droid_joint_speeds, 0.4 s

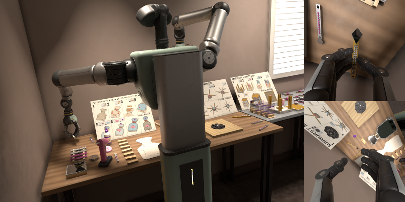R joints 161 38 -141 110 -76 48 0, 457 -287 453, 0 1 -100, -80 59 1, 33, tips 0 -27 145, 23 25 147, 0 25 147, -23 25 147. L joints 90 53 -118 62 -64 13 28, 567 522 59, 0 0 -100, -28 96 0, 8, tips 0 14 144, 23 -12 146, 0 -12 146, -23 -12 146. Torso joints 761. Base. Camera -951 392 605, 93 -28 -25, -32 -94 -10

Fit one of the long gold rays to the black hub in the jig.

[-0.01, 0.00, 0.00, -0.01, 0.00, 0.00, 0.00, 0.73, 0.000, 0.000, 0.000, 0.000, 0.000, 0.000, 0.000, 0.000, 0.000, 0.000, 0.000, 0.000, 0.19, 0.53, 0.01, 1.20, -0.08, -0.46, 0.52, 1.00, 0.000, 0.000, 0.000, 0.000, 0.000, 0.000, 0.000, 0.000, 0.000, 0.000, 0.000, 0.000, 0.001, 0.000, 0.000, 0.000]
